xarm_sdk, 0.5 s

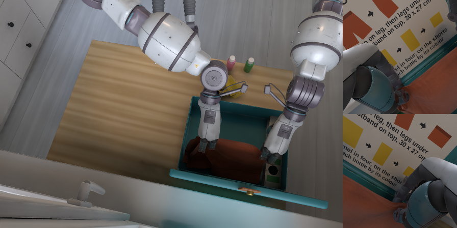R 951 129 955, 14 -3 -99, 97 -20 14, 3, tips 20 47 152, 32 70 154, 6 72 154. L 993 325 951, 14 -4 -99, -92 37 -15, 0, tips 28 -53 152, 26 -75 156, 6 -61 151. Camera 1217 38 1873, -37 -4 -93, 0 100 -4
right.set_servo_cartesian([951.3, 128.8, 954.7, 171.8, 0.1, 78.1])
right.set_gripper_position(20)
right.move_thumb(19.6, 47.4, 151.6)
right.move_index(31.9, 69.6, 153.5)
right.move_middle(6.0, 71.7, 154.0)
left.set_servo_cartesian([992.8, 325.1, 951.2, -171.5, 0.7, -111.9])
left.set_gripper_position(0)
left.move_thumb(27.8, -52.9, 151.6)
left.move_index(26.2, -74.7, 156.3)
left.move_middle(6.1, -61.4, 151.1)

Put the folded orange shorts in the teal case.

right.set_servo_cartesian([918.3, 136.0, 921.5, 176.1, -0.2, 78.0])
right.set_gripper_position(0)
right.move_thumb(25.6, 77.2, 138.7)
right.move_index(29.4, 50.4, 144.8)
right.move_middle(6.2, 60.7, 148.8)
left.set_servo_cartesian([959.1, 332.6, 918.7, -175.7, 0.7, -111.9])
left.move_thumb(26.4, -80.9, 137.9)
left.move_index(28.7, -45.1, 144.3)
left.move_middle(6.6, -57.5, 148.8)
